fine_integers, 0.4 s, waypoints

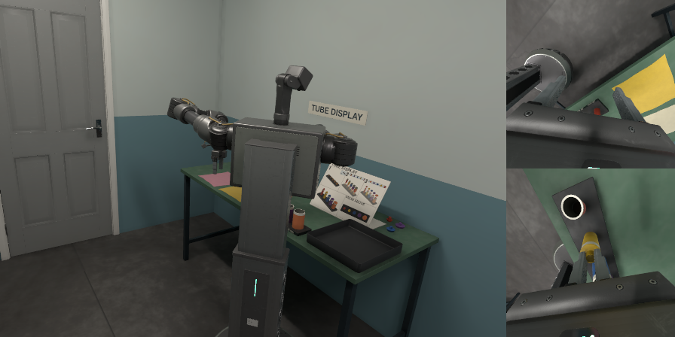R 473 95 927, 0 0 -100, 71 -71 0, 14. L 430 400 1032, 0 0 -100, 100 1 0, 88. Base. Camera -1347 -240 1636, 93 23 -30, 26 -96 7
47344,9481,92745,29004,12030,74,1443,42994,40013,103216,22137,22258,-13,8838,0,0,0

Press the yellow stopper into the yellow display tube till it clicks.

47368,9485,91581,28998,12041,56,882,43080,40051,103142,22142,22264,-27,8838,-1,0,0
